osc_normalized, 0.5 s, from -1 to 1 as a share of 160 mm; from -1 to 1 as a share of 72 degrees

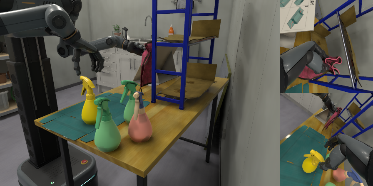R 497 -43 235, -2 0 -100, 7 100 0, 59, tips 17 8 124, 27 84 125, 6 84 125, -16 85 121. L 464 429 267, 96 -29 -1, -25 -84 47, 1, tips 12 -32 122, 24 -48 124, 6 -51 126, -12 -45 120. Base. Camera 1148 -534 413, -58 75 -34, 79 61 -1

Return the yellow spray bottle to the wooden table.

[-0.037, 0.000, -0.301, -0.001, 0.000, -0.014, 0.09, 0.001, 0.034, 0.000, -0.004, -0.046, 0.000, 0.000, -0.046, 0.001, 0.004, -0.047, 0.000, 0.000, 0.000, 0.000, 0.000, 0.000, 0.000, 1.00, 0.000, 0.000, 0.000, 0.000, 0.000, 0.000, 0.000, 0.000, 0.000, 0.000, 0.000, 0.000, 0.000, 0.000, 0.000]
